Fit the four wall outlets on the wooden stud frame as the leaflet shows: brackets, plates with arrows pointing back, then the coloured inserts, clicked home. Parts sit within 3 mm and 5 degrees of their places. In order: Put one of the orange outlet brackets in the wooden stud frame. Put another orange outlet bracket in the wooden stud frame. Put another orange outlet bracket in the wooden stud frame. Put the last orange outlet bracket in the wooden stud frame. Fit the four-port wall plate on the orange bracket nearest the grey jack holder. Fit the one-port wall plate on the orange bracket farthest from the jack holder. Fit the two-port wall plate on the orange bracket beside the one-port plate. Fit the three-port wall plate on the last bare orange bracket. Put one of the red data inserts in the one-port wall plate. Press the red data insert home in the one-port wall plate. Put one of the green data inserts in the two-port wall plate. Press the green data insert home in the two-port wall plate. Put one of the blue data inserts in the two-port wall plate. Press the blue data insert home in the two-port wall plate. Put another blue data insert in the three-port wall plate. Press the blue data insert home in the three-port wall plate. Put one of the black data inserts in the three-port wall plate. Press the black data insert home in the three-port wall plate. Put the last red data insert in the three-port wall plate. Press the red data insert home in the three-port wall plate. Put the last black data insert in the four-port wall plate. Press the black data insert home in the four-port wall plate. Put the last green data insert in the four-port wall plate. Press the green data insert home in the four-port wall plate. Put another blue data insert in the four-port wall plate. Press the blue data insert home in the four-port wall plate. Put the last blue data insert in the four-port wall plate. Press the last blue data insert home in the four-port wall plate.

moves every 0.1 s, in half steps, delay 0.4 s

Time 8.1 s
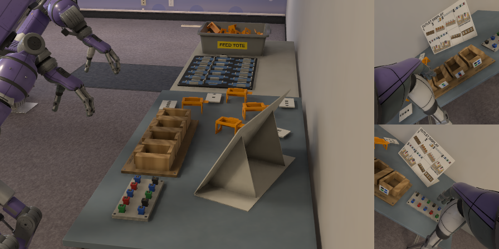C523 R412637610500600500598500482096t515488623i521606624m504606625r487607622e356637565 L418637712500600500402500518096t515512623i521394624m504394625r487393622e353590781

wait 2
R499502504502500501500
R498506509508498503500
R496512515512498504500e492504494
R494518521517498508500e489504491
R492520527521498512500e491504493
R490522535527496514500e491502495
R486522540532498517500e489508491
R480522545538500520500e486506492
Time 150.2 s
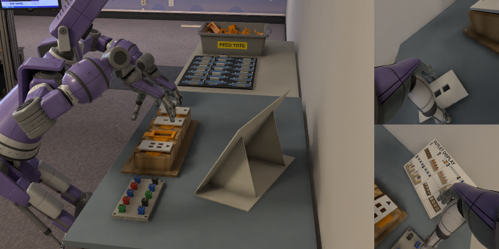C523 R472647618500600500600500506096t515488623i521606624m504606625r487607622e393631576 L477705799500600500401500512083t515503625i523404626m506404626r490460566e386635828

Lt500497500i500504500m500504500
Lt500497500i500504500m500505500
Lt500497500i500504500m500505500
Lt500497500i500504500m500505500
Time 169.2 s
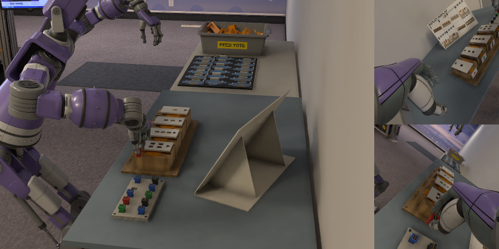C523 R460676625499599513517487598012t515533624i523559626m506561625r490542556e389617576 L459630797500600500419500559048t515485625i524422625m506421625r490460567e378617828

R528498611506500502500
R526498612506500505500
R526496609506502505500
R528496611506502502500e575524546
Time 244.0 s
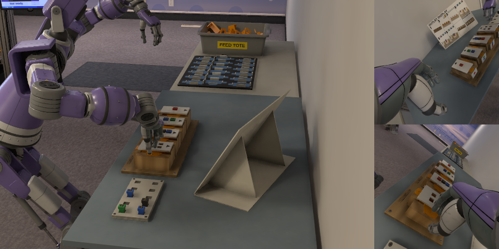C523 R468682632501600506517494598027t515526625i524568625m507568625r490540566e401619578 L459630797500600500419500559048t515485625i524422625m506421625r490460567e378616828

R497510378503500500500
R497512384
R498528409500500500500
R500540439500500500500e538504510
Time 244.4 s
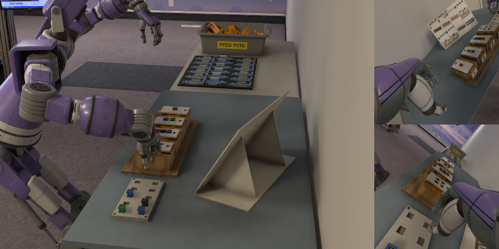C523 R468684607502600508517492598027t515526625i524568625m507568625r490540566e396620577 L459630797500600500419500559048t515485625i524422625m506421625r490460567e378616828

R499532472
R503510490
hold
hold
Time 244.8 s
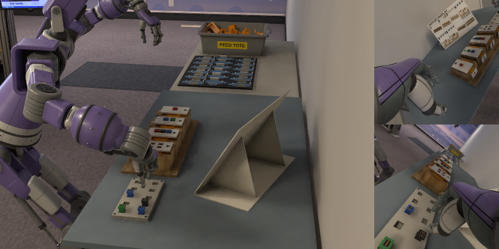C523 R467687585502599510517489598027t515526625i524568625m507568625r490540566e400621578 L459630797500600500419500559048t515485625i524422625m506421625r490460567e378616828

R502520504
R501538506499502502500
R501544506
R500540503500502500500t500502499i500498500m500498500
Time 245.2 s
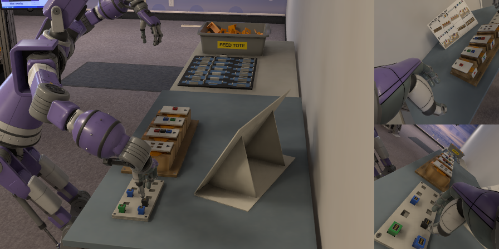C523 R467691581502599511517489598027t515526625i524568625m507568625r490540566e403621579 L459630797500600500419500559048t515485625i524422625m506421625r490460567e378617828

R500528503t500506499
R500518503t500502500
hold
hold
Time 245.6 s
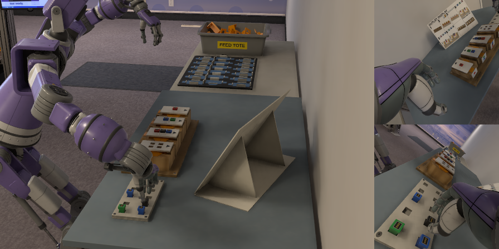C523 R467697582501599510518490598027t515526625i524568625m507568625r490540566e405623580 L459630797500600500419500559048t515485625i524422625m506421625r490460567e378617828

Rt500499500
Rt500505500i500495500m500495500
hold
Rt500505500i500495500m500495500
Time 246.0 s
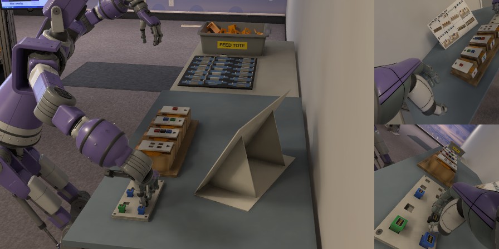C523 R467701582502599510518490598022t515529625i524566625m507566625r490540566e407624580 L459630797500600500419500559048t515485625i524422625m506421625r490460567e378617828

Rt500503500i500494500m500495500
R500496500t500504499i500498500m500499500
R500486500t501508497i499497498m499498498r500500499
R500472500t501513496i499496498m499497498r500500497
R500454500t501513496i499495498m499495498
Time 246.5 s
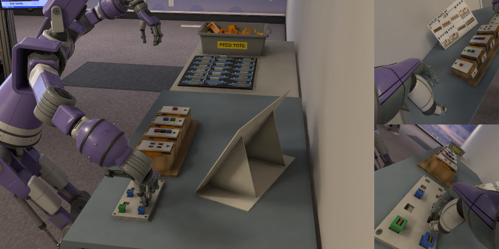C523 R467701582502599510518490598015t515532625i524562626m507562625r490540566e407624580 L459630797500600500419500559048t515485625i524422625m506421625r490460567e378617828

R500456500t501511497i499494498m500495498r500500497
R500476500r500500497
hold
Rr500500497
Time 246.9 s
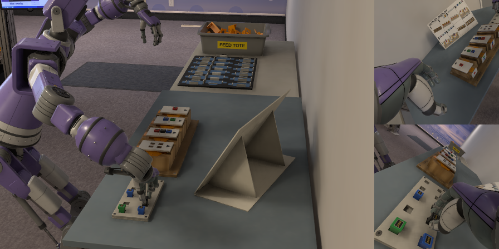C523 R467698582502599510518490598013t515533624i524561625m506561625r490540565e405623580 L459630797500600500419500559048t515485625i524422625m506421625r490460567e378617828

hold
Rr500501497
R502494501
R502466507
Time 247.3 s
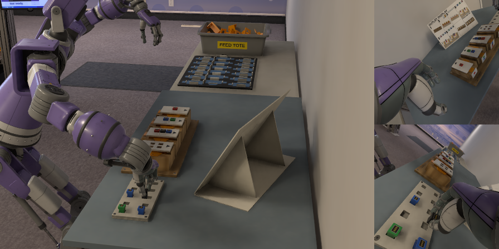C523 R467692582502599510518490598013t515533624i523561625m506561625r490540561e403622579 L459630797500600500419500559048t515485625i524422625m506421625r490460567e378617828

R504440521502500501500r500501498
R505442555505500504500
R511466587508500506500
R516480606511500509500
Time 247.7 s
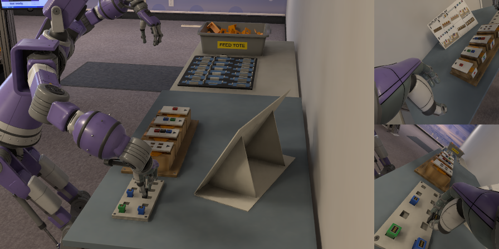C523 R467692582502599510518490598013t515533624i523561625m506561625r490541558e403622579 L459630797500600500419500559048t515485625i524422625m506421625r490460567e378617828

R516484612512500507500
R515486611512500507500
R514486612512500507500e522494504
R516486612512500507500e531490509
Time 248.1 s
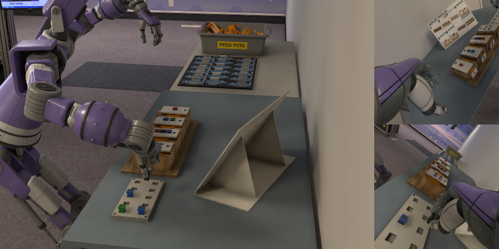C523 R469682595499599514519487597013t515533624i523561625m506561625r490542556e399620578 L459630797500600500419500559048t515485625i524422625m506421625r490460567e378617828

R518484610512500507500
R516486612512500507500
R513486610512500507500
R514486608512500507500
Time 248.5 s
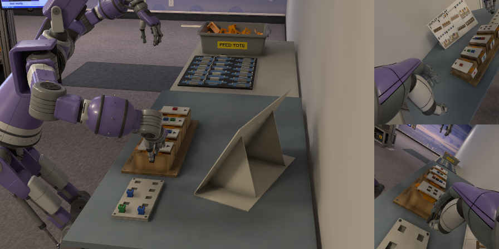C523 R472679618494598521519480596013t515533624i523561625m506561625r490542556e403619579 L459630797500600500419500559048t515485625i524422625m506421625r490460567e378617828

R516490606511500506500e550496524
R511514577508500503500
R506536548506500502500
R501534518
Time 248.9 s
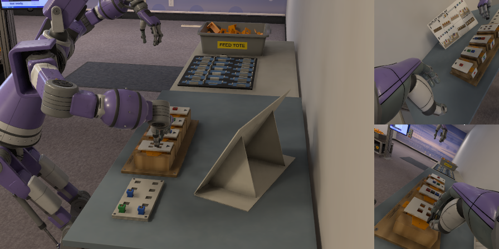C523 R475676641488595529521474594013t515533624i523561625m506561625r490542556e410618582 L459630797500600500419500559048t515485625i524422625m506421625r490460567e378617828

R501516506
hold
hold
hold
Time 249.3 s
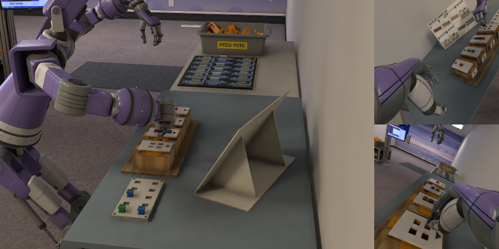C523 R476679656485593533521470593013t515533624i523561625m506561625r490542556e419619586 L459630797500600500419500559048t515485625i524422625m506421625r490460567e378616828

hold
R501498498
hold
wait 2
R497506498509502492500
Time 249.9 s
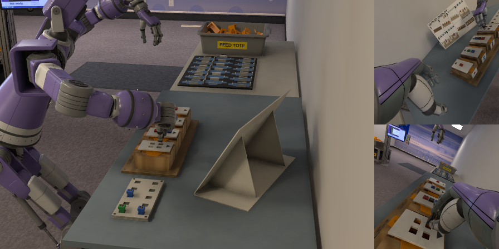C523 R477680656485593534521470593013t515533624i523561625m506561625r490542556e419620586 L459630797500600500419500559048t515485625i524422625m506421625r490460567e378616828

R495510493516504482500
R495510493514504485500e473522486
R498506496e485518493
R501506498e496514499
R504504495
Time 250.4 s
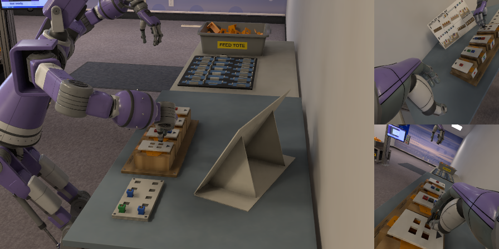C523 R477680656487593536521467592013t515533624i523561625m506561625r490542556e419621586 L459630797500600500419500559048t515485625i524422625m506421625r490460567e378616828

hold
R501502498498500499500
R498502503489500494500
R494504508480500487500
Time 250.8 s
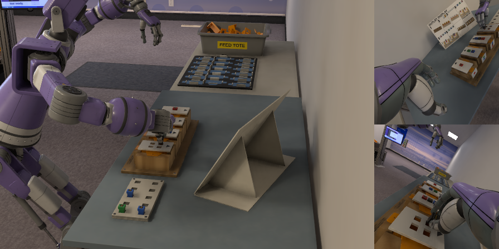C523 R477682655494591542520460590013t515533624i523560625m506561625r490542556e415624584 L459630797500600500419500559048t515485625i524422625m506421625r490460567e378616828

R493504509475500483500
R494506511474500482500
R494510511477500484500
R495514509483500486500
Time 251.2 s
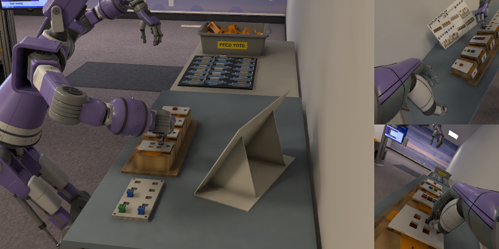C523 R477682655495592539520463591013t515533624i523561625m506561625r490542556e415624584 L459630797500600500419500559048t515485625i524422625m506421625r490460567e378616828

R496514505491500493500
hold
hold
hold
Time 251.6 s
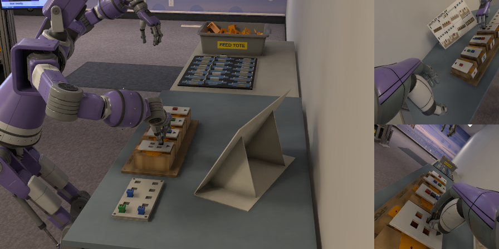C523 R476683656507597523516477596013t515533624i523561625m506561625r490542556e413621583 L459630797500600500419500559048t515485625i524422625m506421625r490460567e378616828

R500490500
R501480498502500501500
R504474495513500510500
R505476491524500519500
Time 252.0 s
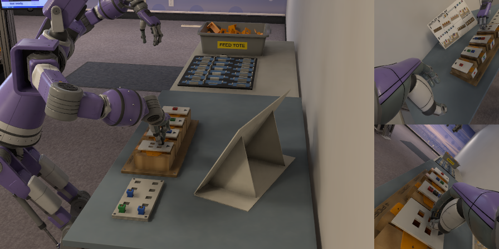C523 R475685657510598518515480597011t515535624i523561625m506560624r490542556e413621583 L459630797500600500419500559048t515485625i524422625m506421625r490460567e378616828

R507478488533500523500
R509482489534500522500
R505498494522500514500
R501512498
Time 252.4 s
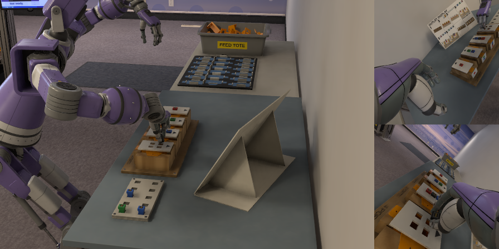C523 R476681656508597521516478596011t515534624i523561625m506560624r490542556e412621583 L459630797500600500419500559048t515485625i524422625m506421625r490460567e378616828

R500514500502500501500
hold
hold
hold
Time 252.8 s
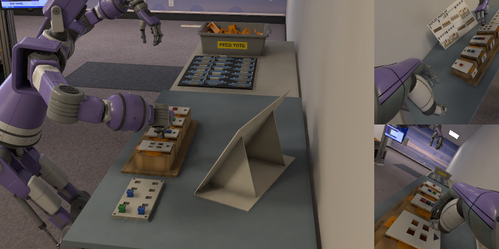C523 R476678655495591540520461590011t515534624i523561625m506560624r490542556e414624583 L459630797500600500419500559048t515485625i524422625m506421625r490460567e378616828

R508506499505492542500t500509497i499493498r500501500
R516514500513484581500e596550565
R516516502512486573500e580558563
R506514502506494535500e531540532
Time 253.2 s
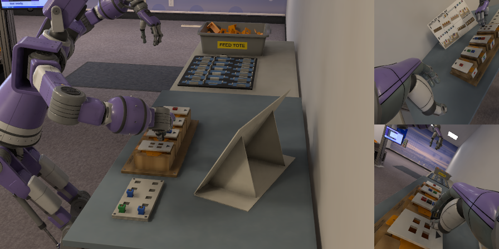C523 R476680655494591541520461590011t515534624i523561625m506560624r490542556e414624584 L459630797500600500419500559048t515485625i524422625m506421625r490460567e378616828

R500504497e504518508
R500502497
R502502497
R504502498e499508502
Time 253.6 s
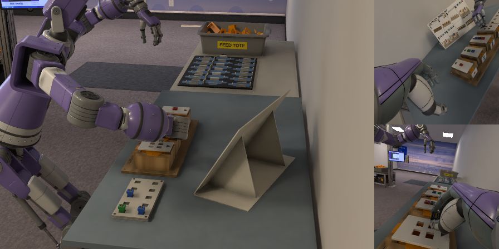C523 R477682655458579545528464589011t514534624i523560625m506560624r490543556e427632593 L459630797500600500419500559048t515485625i524422625m506421625r490460567e378617828

R499502502491500495500e495506496
R495504506481500488500
R493502509476500481500
R491502511475500480500
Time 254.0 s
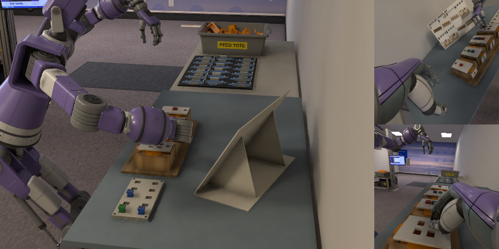C523 R477682655455577545529465589011t514534624i523560625m506560624r490543556e427634594 L459630797500600500419500559048t515485625i524422625m506421625r490460567e378617828

R493506509475500483500
R494512508480500487500
R498510506
R499504502495500496500
